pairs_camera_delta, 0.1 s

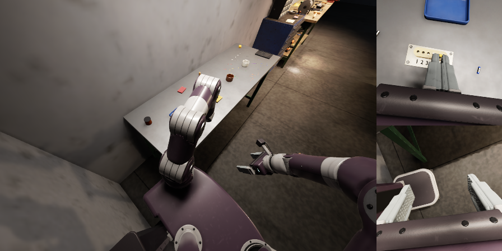R 285 177 607, -26 24 93, 80 -49 35, 94. L 5 -39 912, -48 9 87, 66 -62 42, 4. Camera 767, 0 -58 -82

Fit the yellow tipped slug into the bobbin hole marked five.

R: position x=+0 y=+0 z=+0 rotation rx=+0.1 ry=+0.0 rz=+0.0 | L: position x=-6 y=+2 z=+11 rotation rx=+0.1 ry=+0.1 rz=+0.1 grip=+1
